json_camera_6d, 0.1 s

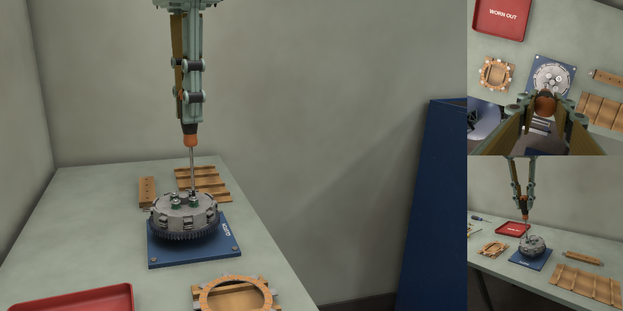R -77 -84 638, 0 95 32, -39 -30 87, 31. Base. Camera 395, 0 -95 -32
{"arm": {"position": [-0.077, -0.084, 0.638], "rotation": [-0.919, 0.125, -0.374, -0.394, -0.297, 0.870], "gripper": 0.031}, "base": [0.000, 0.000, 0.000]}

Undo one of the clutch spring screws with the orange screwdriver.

{"arm": {"position": [-0.076, -0.082, 0.637], "rotation": [-0.725, 0.222, -0.652, -0.689, -0.231, 0.687], "gripper": 0.021}, "base": [0.000, 0.000, 0.000]}
